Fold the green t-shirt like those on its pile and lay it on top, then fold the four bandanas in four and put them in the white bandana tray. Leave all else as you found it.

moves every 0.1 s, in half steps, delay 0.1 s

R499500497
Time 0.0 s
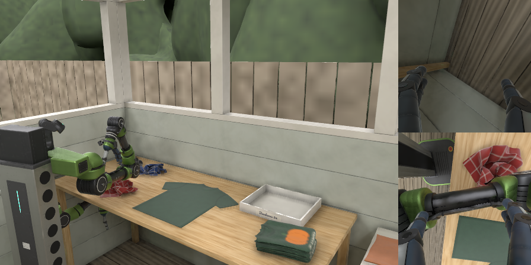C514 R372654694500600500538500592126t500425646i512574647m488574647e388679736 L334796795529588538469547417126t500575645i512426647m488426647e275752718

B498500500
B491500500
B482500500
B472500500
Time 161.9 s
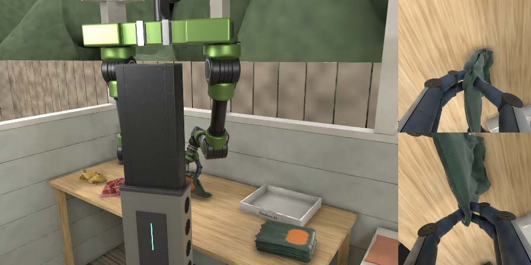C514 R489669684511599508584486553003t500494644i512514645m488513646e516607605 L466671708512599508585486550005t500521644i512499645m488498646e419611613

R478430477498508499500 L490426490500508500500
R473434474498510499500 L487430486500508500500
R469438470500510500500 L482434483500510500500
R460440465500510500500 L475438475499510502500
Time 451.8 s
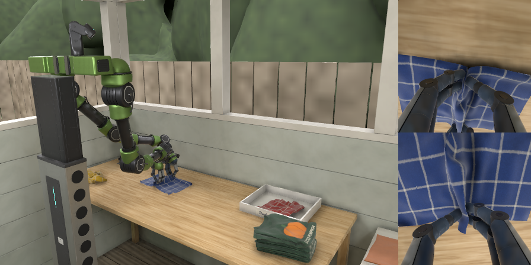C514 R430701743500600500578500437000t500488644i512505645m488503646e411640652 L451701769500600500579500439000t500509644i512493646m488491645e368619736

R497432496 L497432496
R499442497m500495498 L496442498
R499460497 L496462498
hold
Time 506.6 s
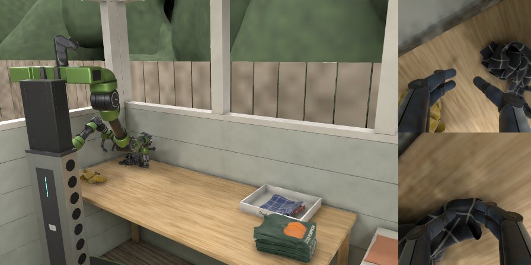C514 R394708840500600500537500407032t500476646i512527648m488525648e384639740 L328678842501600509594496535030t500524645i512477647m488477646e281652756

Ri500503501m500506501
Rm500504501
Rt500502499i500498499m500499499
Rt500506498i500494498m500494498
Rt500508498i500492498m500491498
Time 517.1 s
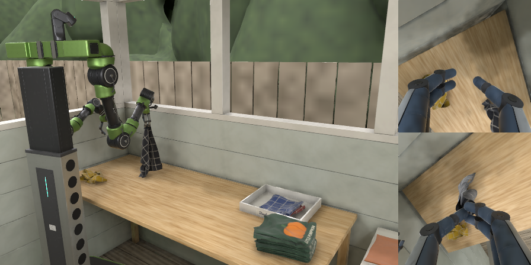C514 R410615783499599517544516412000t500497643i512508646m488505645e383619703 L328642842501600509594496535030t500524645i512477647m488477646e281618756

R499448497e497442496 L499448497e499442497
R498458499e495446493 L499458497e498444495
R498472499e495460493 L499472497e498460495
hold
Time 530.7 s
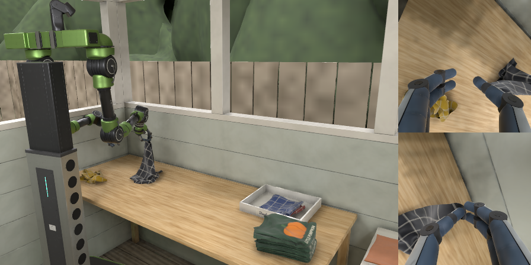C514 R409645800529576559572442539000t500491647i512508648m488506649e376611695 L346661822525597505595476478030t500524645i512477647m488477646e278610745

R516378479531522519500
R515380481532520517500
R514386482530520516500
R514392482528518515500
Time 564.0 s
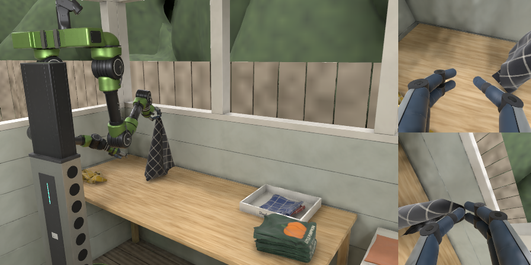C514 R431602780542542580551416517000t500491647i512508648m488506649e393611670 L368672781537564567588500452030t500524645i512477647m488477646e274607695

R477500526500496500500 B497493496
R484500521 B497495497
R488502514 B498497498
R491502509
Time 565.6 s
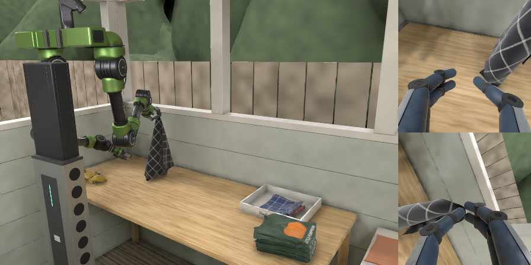C514 R430602780543542580551416517000t500491647i512508648m488506649e399609667 L378672773539564566586500449030t500524645i512477647m488477646e282607689

R461500527 B499486496
R456500531 B499485495
R455502530 B499484495
R454502532502496501500 B499484495
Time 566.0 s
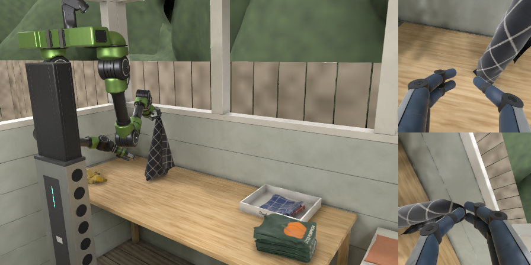C514 R431602780543542580551416517000t500491647i512508648m488506649e405609666 L385672768540564566585500448030t500524645i512477647m488477646e289607686

R453500534 B499483495
R452500536 B499483494
R450500535500496500500 B498483494
R450500535 B498483494
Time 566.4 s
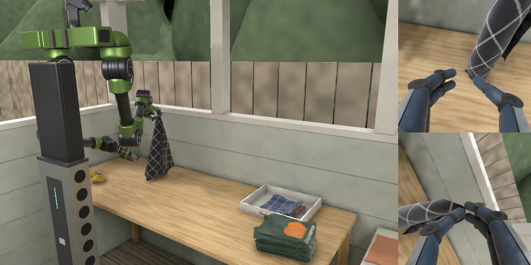C514 R431602780543542580551416517000t500491647i512508648m488506649e409608664 L393672764541564565584500447030t500524645i512477647m488477646e295607683

R447500535500496500500 B499482495
R449500536 B499482495
R451502537500496500500 B499482494
R452502536 B498483494
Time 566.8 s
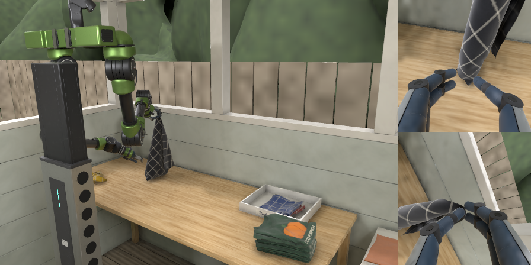C514 R431602780542542580551416517000t500491647i512508648m488506649e412607664 L399672759542564564584500445030t500524645i512477647m488477646e299607680

R450500535500496500500 B499483495
R450498535 B499483495
R451500533 B499484495
R454500532500496500500 B498485495
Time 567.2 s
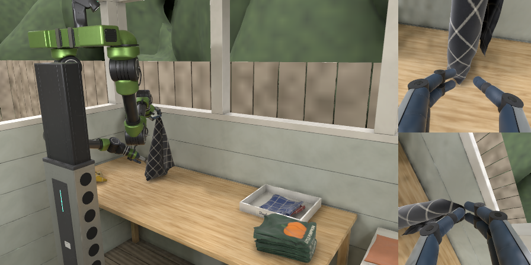C514 R431602780543542580551416517000t500491647i512508648m488506649e417605663 L407672753543564564583500444030t500524645i512477647m488477646e307607675

R457502529 B499485495
R458500528 B499486495
R462500525 B499487496
R465502524500498500500 B499488496
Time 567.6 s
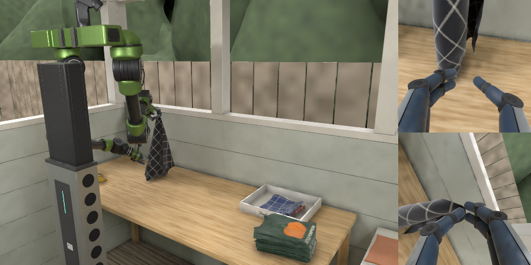C514 R431602780543542580551416517000t500491647i512508648m488506649e419603662 L413672748544564563582500443030t500524645i512477647m488477646e311607672

R465500524 B499489497
R469500520 B499490497
R472500519500498500500 B499491497
R476500515 B500492497
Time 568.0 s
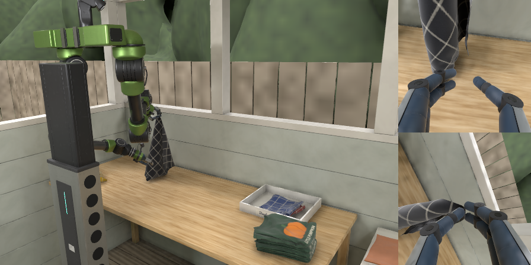C514 R430602780543542580551416517000t500491647i512508648m488506649e421602662 L417672745544564563582500442030t500524645i512477647m488477646e314607670

R482500513 B500494498
R485500510502498501500 B500495499
R486502509 B499497499
B500498499
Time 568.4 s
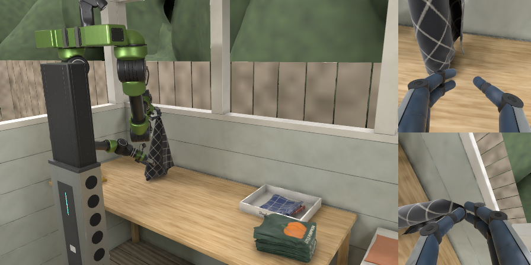C514 R430602781543542580551416517000t500491647i512508648m488506649e422601662 L420672743545564562581500442030t500524645i512477647m488477646e317607669

R493500501
hold
hold
hold
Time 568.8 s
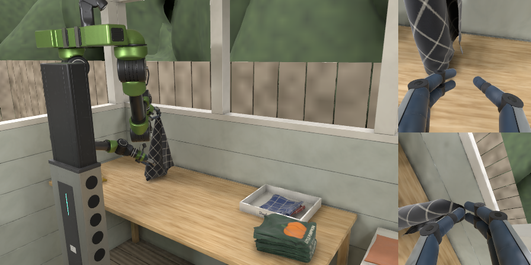C514 R430602781542542580551416517000t500491647i512508648m488506649e422601662 L421672743545564562581500441030t500524645i512477647m488477646e317607669

hold
hold
hold
hold
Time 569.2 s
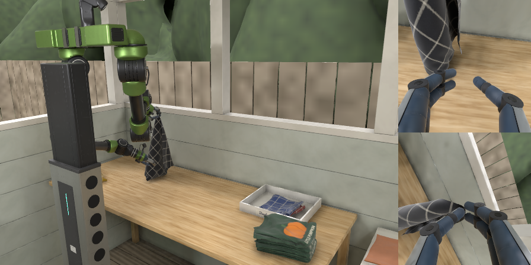C514 R430602781542542580551416517000t500491647i512508648m488506649e422600662 L421672743545564562581500441030t500524645i512477647m488477646e317607669

hold
hold
hold
hold
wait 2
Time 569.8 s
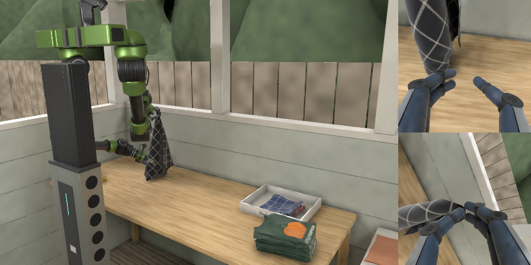C514 R430602781542542580551416517000t500491647i512508648m488506649e422600662 L421672743545564562581500441030t500524645i512477647m488477646e317607669

hold
hold
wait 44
R503500495 L506502501
R507500490 L513504505503500499500
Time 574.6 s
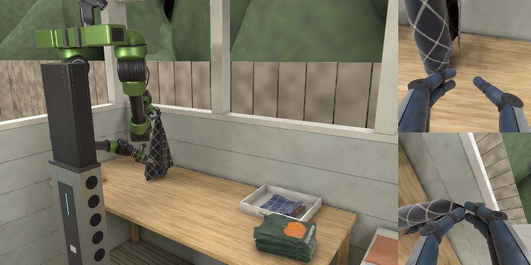C514 R430602781542542580551416517000t500491647i512508648m488506649e422600662 L421672743545564562581500441030t500524645i512477647m488477646e317607669

R513500489 L522508509504500497500
R516502486 L526510511505498496500
R517502484 L530510511505498496500
R518502483 L534510513506498497500
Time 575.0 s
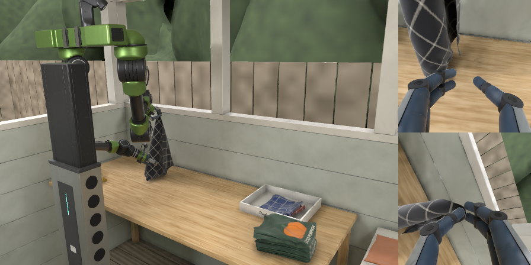C514 R431602780542542580551416517000t500491647i512508648m488506649e423601661 L423673744545563563581500442030t500524645i512477647m488477646e319608670

R521500482 L537510515506500497500
R521500482 L539512516506500497500
R522500480 L541512517507500495500
R522500480 L541514517
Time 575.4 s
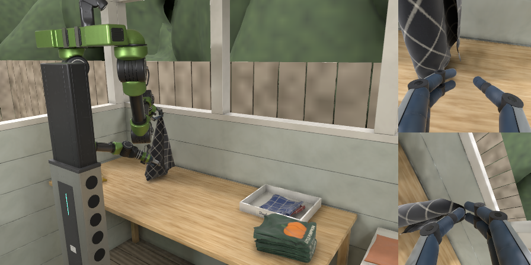C514 R435602777542542580551416517000t500491647i512508648m488506649e424602658 L430674747546559566582500442030t500524645i512477647m488477646e324610675

R524500481 L539512516506498494500
R521500482 L536512517505498496500
R520500483 L533510515506498497500
R517502484 L531510514506498497500
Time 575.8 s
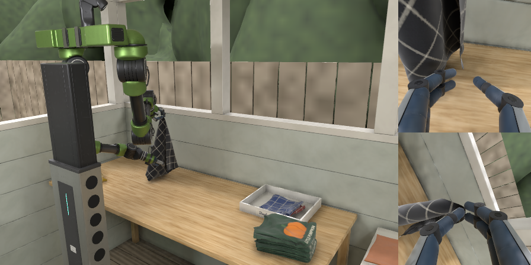C514 R438602775542542580551416517000t500491647i512508648m488506649e425603656 L436676750547556568582500443030t500524645i512477647m488477646e329611679

R515502485 L528510511
R514502487 L525510509504500497500
R510500490 L517506507
hold
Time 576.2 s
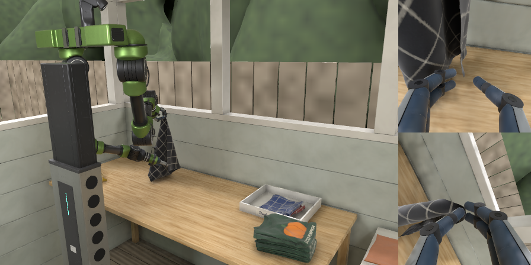C514 R440602773542542580551416517000t500491647i512508648m488506649e426604655 L440677752548554570582500443030t500524645i512477647m488477646e332611681

hold
hold
hold
hold
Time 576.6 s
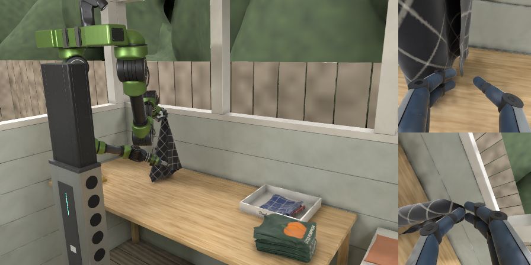C514 R441602772542542580551416517000t500491647i512508648m488506649e426604654 L441678752548553570582500443030t500524645i512477647m488477646e333611682

hold
hold
hold
hold
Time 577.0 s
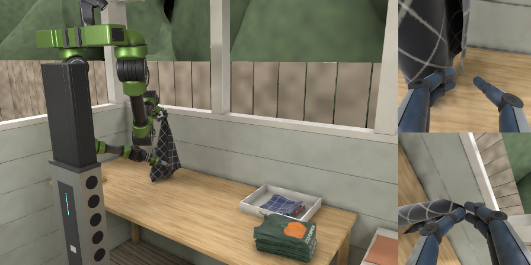C514 R441602772542542580551416517000t500491647i512508648m488506649e426604654 L441678753548553570582500443030t500524645i512477647m488477646e333611682

hold
hold
hold
hold
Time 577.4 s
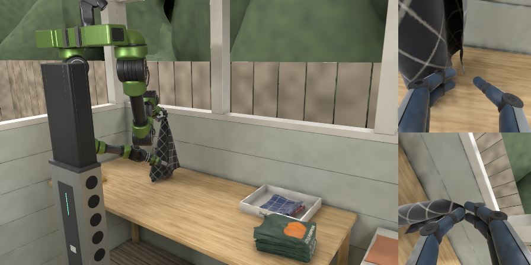C514 R441602772542542580551416517000t500491647i512508648m488506649e426604654 L441678753548553570582500443030t500524645i512477647m488477646e333611682

hold
hold
hold
hold
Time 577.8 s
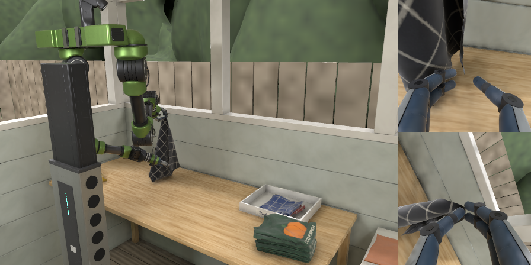C514 R441602772542542580551416517000t500491647i512508648m488506649e426604654 L441678753548553570582500443030t500524645i512477647m488477646e333611682

hold
hold
hold
hold
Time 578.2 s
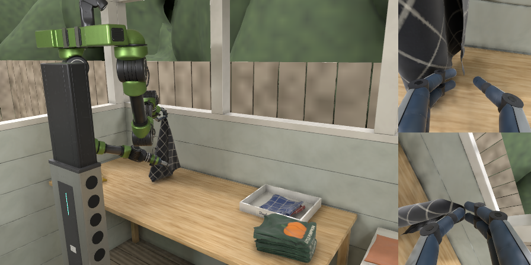C514 R441602772542542580551416517000t500491647i512508648m488506649e426604654 L441678753548553570582500443030t500524645i512477647m488477646e333611682

hold
hold
hold
hold
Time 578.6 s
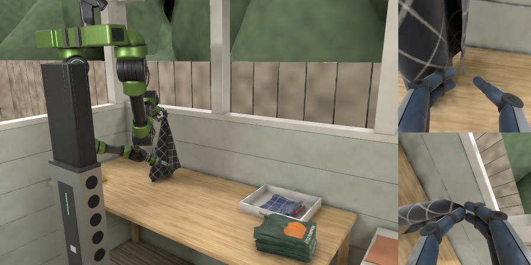C514 R441602772542542580551416517000t500491647i512508648m488506649e426604654 L441678753548553570582500443030t500524645i512477647m488477646e333611682

hold
hold
hold
hold
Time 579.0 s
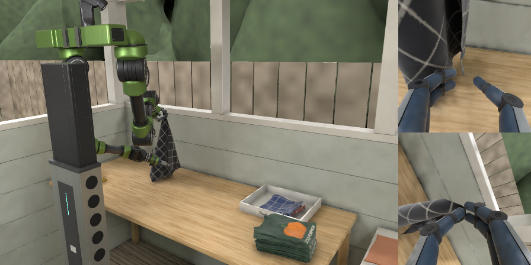C514 R441602772542542580551416517000t500491647i512508648m488506649e426604654 L441678753548553570582500443030t500524645i512477647m488477646e333611682

hold
hold
hold
hold
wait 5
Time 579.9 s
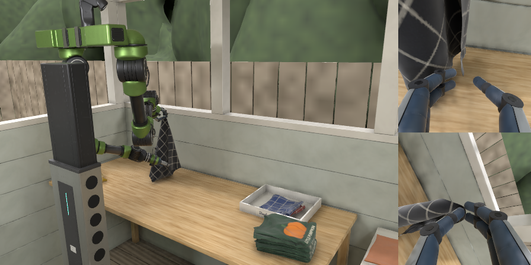C514 R441602772542542580551416517000t500491647i512508648m488506649e426604654 L441678753548553570582500443030t500524645i512477647m488477646e333611682

hold
hold
hold
hold
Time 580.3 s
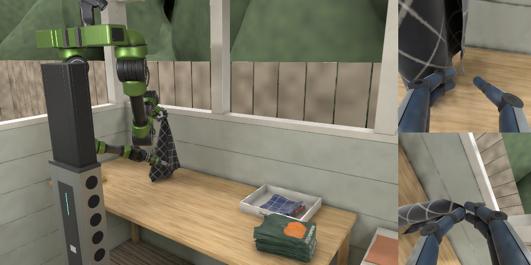C514 R441602772542542580551416517000t500491647i512508648m488506649e426604654 L441678753548553570582500443030t500524645i512477647m488477646e333611682

hold
hold
hold
hold
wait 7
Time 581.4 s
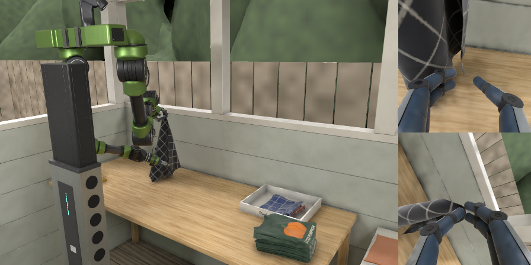C514 R441602772542542580551416517000t500491647i512508648m488506649e426604654 L441678753548553570582500443030t500524645i512477647m488477646e333611682

hold
L504506505
L510510512
L515516519
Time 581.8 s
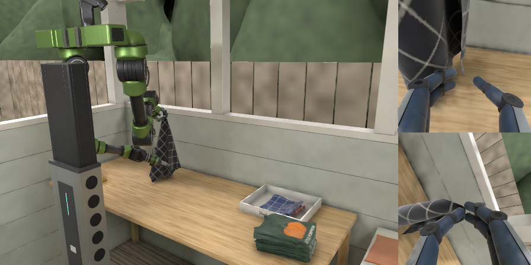C514 R441602772542542580551416517000t500491647i512508648m488506649e426604654 L441678753548553570582500443030t500524645i512477647m488477646e334611682

L518520525
L521524529
L524526531
L523528533
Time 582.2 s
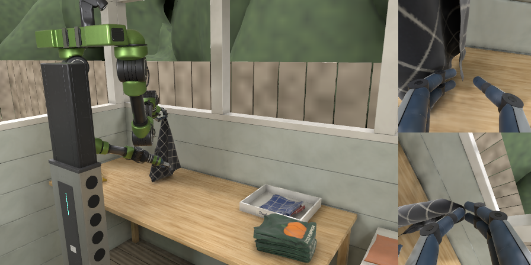C514 R441602772542542580551416517000t500491647i512508648m488506649e426604654 L444681757548553570582500443030t500524645i512477647m488477646e338611685

L523528533
L523526533
L523524530
L520522526
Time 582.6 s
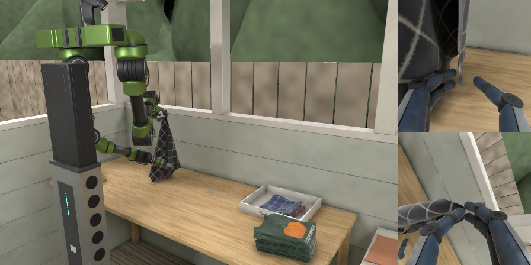C514 R441602772542542580551416517000t500491647i512508648m488506649e426604654 L448685762548553570582500443030t500524645i512477647m488477646e345611690

L516520522
L509514516
hold
hold
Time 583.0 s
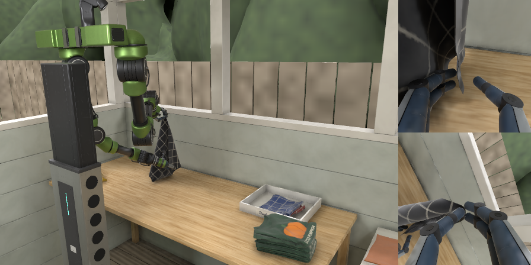C514 R441602772542542580551416517000t500491647i512508648m488506649e426604654 L450688766548553570582500443030t500524645i512477647m488477646e351610694

hold
hold
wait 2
L500500496
hold
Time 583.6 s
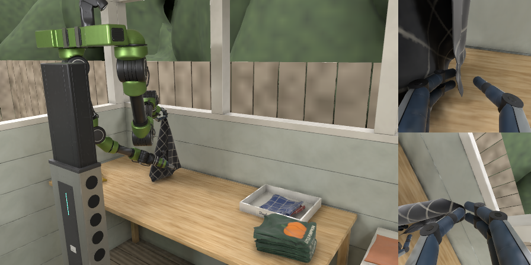C514 R441602772542542580551416517000t500491647i512508648m488506649e426604654 L450688766548553570582500443030t500524645i512477647m488477646e352610695

hold
hold
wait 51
L498508499t500495500i500506499m500504500
L498514499
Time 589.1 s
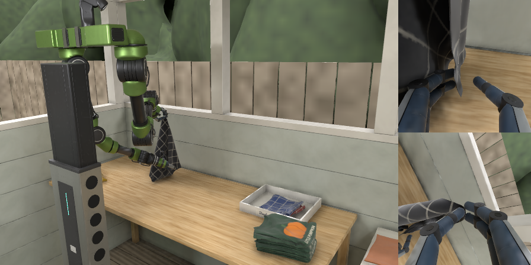C514 R441602772542542580551416517000t500491647i512508648m488506649e426604654 L450688766548553570582500443030t500524645i512477647m488477646e351610695

L497518501t500495500i500506500m500504500
L497520501t500495500i500505500m500504500
Lt500495500i500505500m500504500
Lt500495500i500505500m500504500
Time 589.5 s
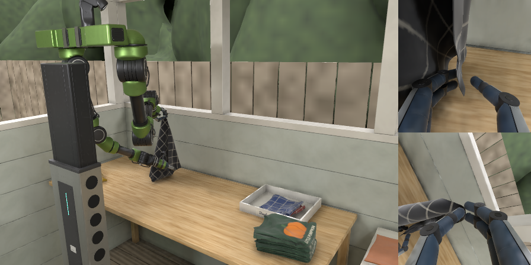C514 R441602772542542580551416517000t500491647i512508648m488506648e426604654 L450691766548553570582500443017t500517645i512484647m488482646e353610696

Lt500495500i500505500m500504500
Lt500495500i500505500m500504500
Lt500495500i500505500m500504500
Lt500495500i500505500m500504500
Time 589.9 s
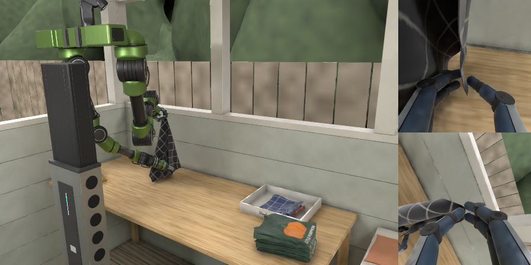C514 R441602772542542580551416517000t500491647i512508648m488506648e426604654 L450691766548553570582500443007t500512646i512489647m488486646e354610696

Lt500495500i500505500m500505500
Lt500495500i500505500m500505500
Lt500494500i500506500m500505500
Lt500495499i500507499m500506500
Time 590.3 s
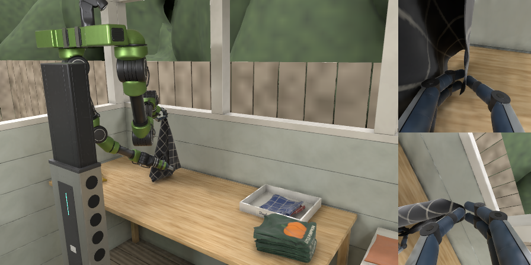C514 R441602772542542580551416517000t500491647i512508648m488506648e426604654 L450691766548553570582500443000t500508647i512493648m488490647e354610696

Lt500498498m500507499
Lt500498498i500504498m500508499
Lt500495498i500505498m500506499
Lt500491497i500507497m500504498
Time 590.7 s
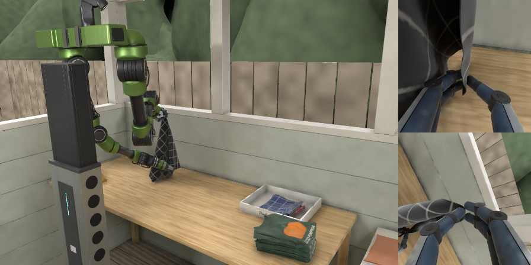C514 R441602772542542580551416517000t500491647i512508648m488506648e426604654 L450691766548553570582500443000t500510647i512494648m488494648e354610696

Lt500488495i500510496m500506496
Lt500486494i500512495m500508496
hold
Lm500508496
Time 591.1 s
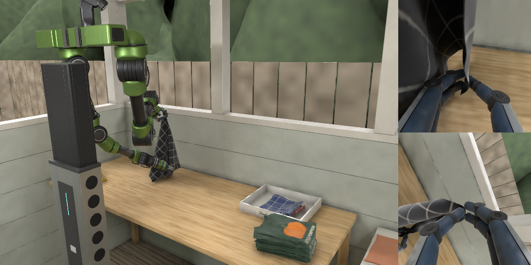C514 R441602772542542580551416517000t500491647i512508648m488506648e426604654 L450691766548553570582500443000t500505646i512495648m488497646e354610696

hold
hold
hold
hold
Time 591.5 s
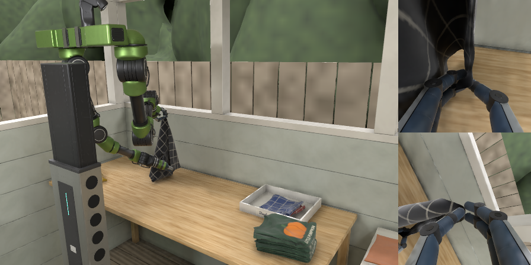C514 R441602772542542580551416517000t500491647i512508648m488506648e426604654 L450691766548553570582500443000t500504645i512495648m488497646e354610696

hold
hold
hold
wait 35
R508498498502502505500 L494494490
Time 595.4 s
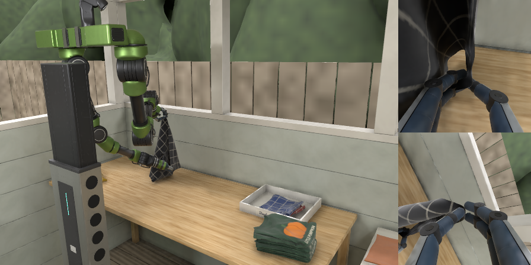C514 R441602772542542580551416517000t500491647i512508648m488506648e426604654 L450691766548553570582500443000t500504645i512495648m488497646e354610696

R519496499502506508500 L489488483
R528494499502508513500 L483482477497500501500
R532494499504510514500 L481478476
R534494500503510515500 L479476475497502501500
